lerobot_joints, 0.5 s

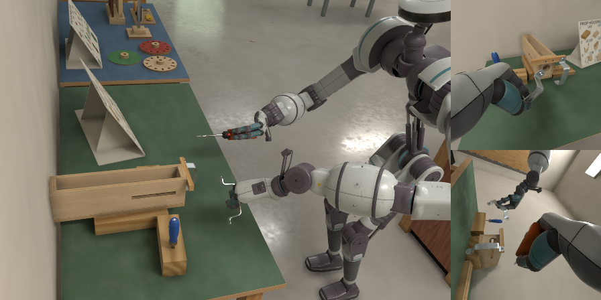R joints 34 33 -34 117 1 -4 -26, 705 -30 999, 98 16 -14, -7 85 52, 36, tips 26 30 154, 30 87 155, 5 85 154. L joints 101 66 -97 105 59 -32 71, 759 271 950, 7 -47 -88, -99 -11 -2, 2, tips 22 -47 153, 29 -69 155, 5 -69 154. Torso joints 489. Base. Camera 1146 1197 1888, -26 -76 -60, -97 23 13
{"right_j1.pos": 33.9, "right_j2.pos": 33.5, "right_j3.pos": -33.8, "right_j4.pos": 117.4, "right_j5.pos": 1.2, "right_j6.pos": -4.5, "right_j7.pos": -25.7, "right_grip.pos": 30, "right_thumb_x.pos": 26.5, "right_thumb_y.pos": 30.4, "right_thumb_z.pos": 153.7, "right_index_x.pos": 30.1, "right_index_y.pos": 87.3, "right_index_z.pos": 155.0, "right_middle_x.pos": 5.2, "right_middle_y.pos": 85.4, "right_middle_z.pos": 154.0, "left_j1.pos": 101.1, "left_j2.pos": 65.8, "left_j3.pos": -96.7, "left_j4.pos": 105.4, "left_j5.pos": 59.1, "left_j6.pos": -31.9, "left_j7.pos": 71.1, "left_grip.pos": 1, "left_thumb_x.pos": 21.6, "left_thumb_y.pos": -47.0, "left_thumb_z.pos": 153.0, "left_index_x.pos": 29.1, "left_index_y.pos": -68.9, "left_index_z.pos": 155.0, "left_middle_x.pos": 5.3, "left_middle_y.pos": -69.0, "left_middle_z.pos": 154.4, "t1.pos": 489.1, "forward.pos": 0.0, "left.pos": 0.0, "turn_left.pos": 0.0}

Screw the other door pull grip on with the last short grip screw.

{"right_j1.pos": 33.8, "right_j2.pos": 33.5, "right_j3.pos": -33.8, "right_j4.pos": 117.4, "right_j5.pos": 1.2, "right_j6.pos": -4.5, "right_j7.pos": -25.6, "right_grip.pos": 17, "right_thumb_x.pos": 27.1, "right_thumb_y.pos": 58.4, "right_thumb_z.pos": 145.6, "right_index_x.pos": 29.6, "right_index_y.pos": 69.3, "right_index_z.pos": 150.3, "right_middle_x.pos": 5.2, "right_middle_y.pos": 78.6, "right_middle_z.pos": 151.3, "left_j1.pos": 97.5, "left_j2.pos": 65.0, "left_j3.pos": -97.1, "left_j4.pos": 99.1, "left_j5.pos": 91.1, "left_j6.pos": -12.1, "left_j7.pos": 49.8, "left_grip.pos": 0, "left_thumb_x.pos": 23.9, "left_thumb_y.pos": -69.5, "left_thumb_z.pos": 144.2, "left_index_x.pos": 28.9, "left_index_y.pos": -53.8, "left_index_z.pos": 149.1, "left_middle_x.pos": 6.0, "left_middle_y.pos": -61.3, "left_middle_z.pos": 150.7, "t1.pos": 489.9, "forward.pos": -0.1, "left.pos": 0.0, "turn_left.pos": 0.0}
